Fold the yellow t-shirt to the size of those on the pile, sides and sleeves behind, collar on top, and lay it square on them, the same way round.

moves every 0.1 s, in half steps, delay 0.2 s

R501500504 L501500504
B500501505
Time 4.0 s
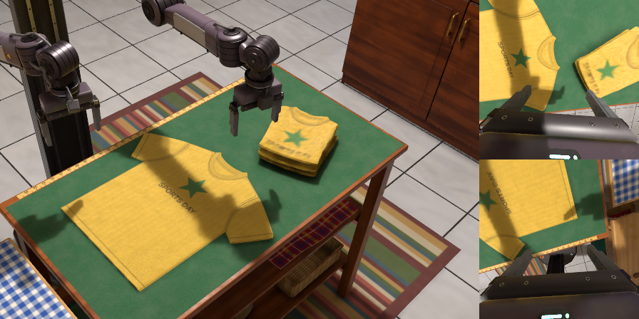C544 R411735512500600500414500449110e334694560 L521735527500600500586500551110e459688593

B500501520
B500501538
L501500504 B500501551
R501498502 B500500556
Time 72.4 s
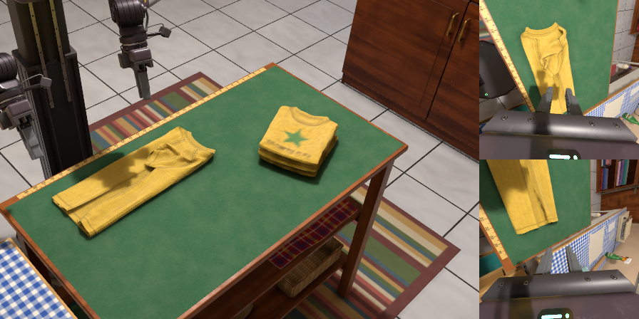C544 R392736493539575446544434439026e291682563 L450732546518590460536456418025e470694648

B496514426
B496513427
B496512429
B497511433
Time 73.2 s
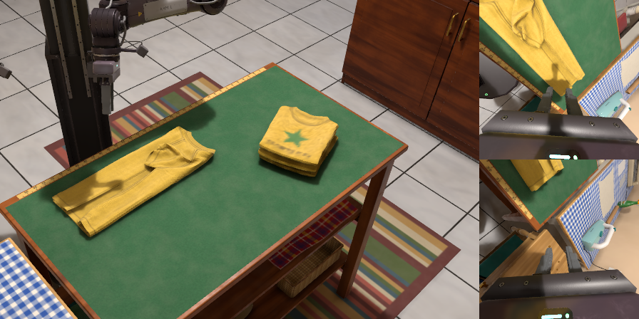C544 R353736507513575435514434426026e291682613 L428732531499590456498456410025e490694616

B499503480
hold
L502502499
hold
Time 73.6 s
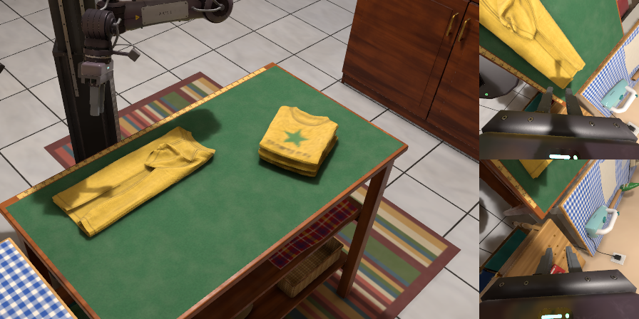C544 R345736513506575434506434425026e294682625 L422731529495590456489456411025e493694607

hold
hold
hold
hold
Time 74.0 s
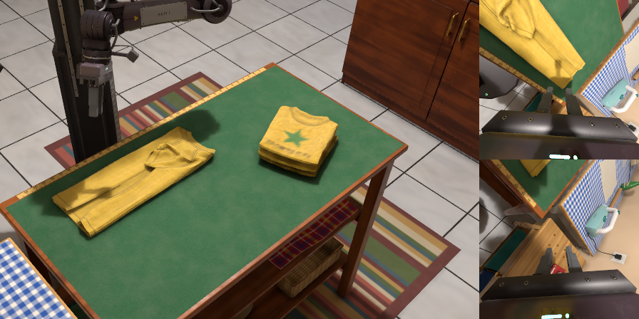C544 R345736513506575434506434425026e294682625 L422732529495590457489456411025e492694607

hold
R511504503502504499500 L502504493502502499503
R520506502505506496500 L502508487504506499500
R525508498507508496500 L503512484504506499500
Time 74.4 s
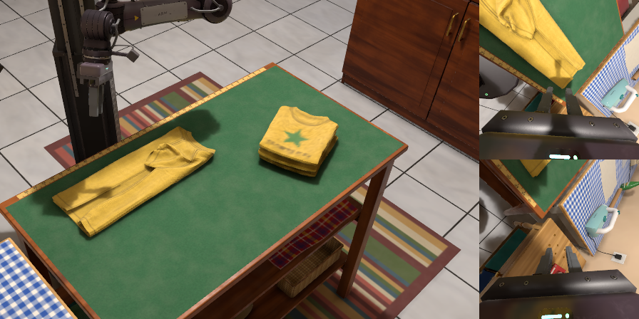C544 R345736513506575434506434425026e294682625 L422732529495590457489456411025e492694607

R527508498509510495503 L504512480506506498504
R531508498509510495500 L505512477506508498500
R533510498509510495500 L504514475506508498500
R535512497511512494500 L503516476507510496500
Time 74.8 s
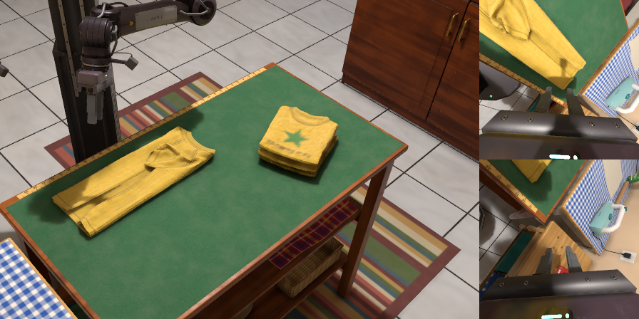C544 R349738512504579439498439421026e298687622 L422734524494592461483460410029e482699613

R537512498511512494505 L503516472507510496500
R537512496511514494500 L504518469508510497503
R537512496512514492506 L503518470508510497504
R539514498512514492500 L502518468507510496500
